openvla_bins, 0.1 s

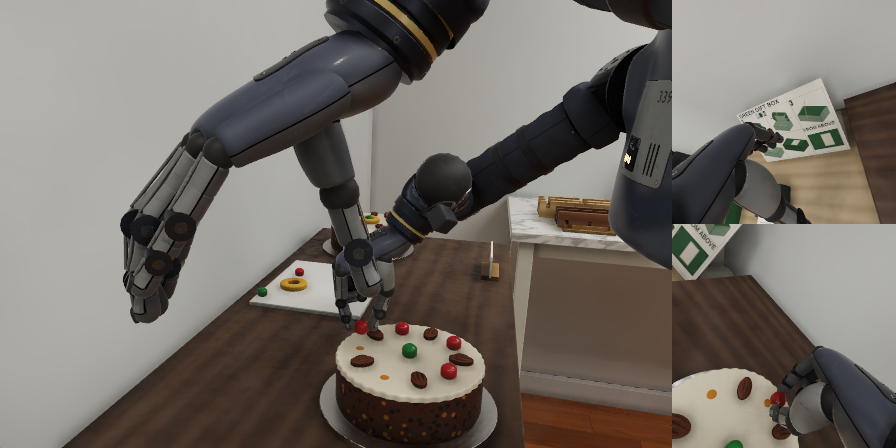R 34 134 744, -1 97 26, -100 -1 0, 6, tips 15 31 125, 15 60 126, 6 44 67, -10 41 59, -22 40 54. L -39 32 304, -2 97 26, 99 -2 14, 96, tips 15 12 123, 21 -106 124, 4 -106 125, -13 -107 122, -28 -104 102. Base. Camera 440, 1 -97 -26

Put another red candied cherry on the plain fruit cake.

128 132 129 128 128 128 0 128 128 128 128 128 128 128 128 128 128 128 128 128 128 128 128 128 128 128 128 128 255 128 128 128 128 128 128 128 128 128 128 128 128 128 128 128 128 128 128
